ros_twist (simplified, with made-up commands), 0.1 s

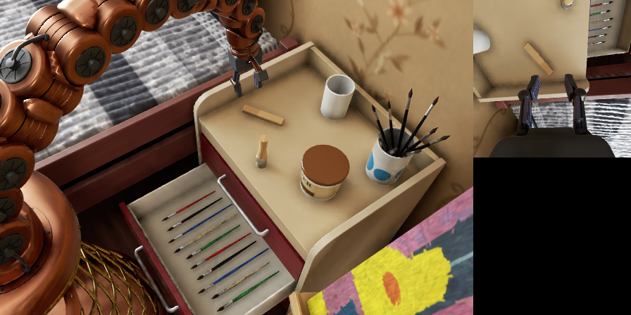R 738 11 493, 7 -7 -100, -94 33 -9, 46. Camera 113 -528 1369, 41 38 -83, 69 -72 1

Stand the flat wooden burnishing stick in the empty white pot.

twist: {linear: {x: 0.072, y: -0.078, z: -0.096}, angular: {x: -0.07, y: -0.02, z: 0.74}}
gripper: {position: 0.046}
